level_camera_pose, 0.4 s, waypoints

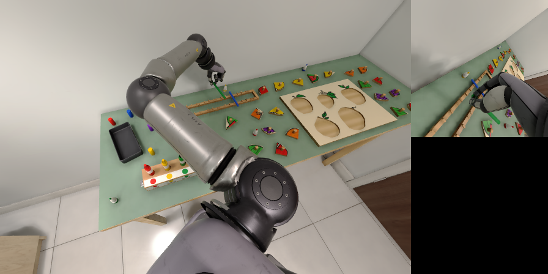R 37 467 570, -9 100 -2, 91 9 41, 0, tips 12 30 104, 14 48 106, 5 37 59, -8 34 52. Base. Head -48 58. Camera 578, 0 85 52, 100 0 0
R509617393491600498591509541000t500500500i500500500m500500500r500500500 B500500500 E500500

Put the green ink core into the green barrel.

R504594377460588476558545568000t500504499i500497499r500501499
